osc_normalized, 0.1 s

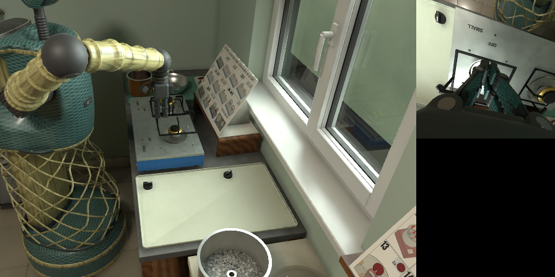R 536 -8 219, 1 0 -100, -44 90 -1, 5. Base. Camera 982 -1243 1006, -16 81 -57, 97 23 5

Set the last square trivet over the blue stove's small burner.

[-0.008, 0.000, -0.093, 0.000, 0.000, 0.000, 1.00, 0.000, 0.000, 0.000]
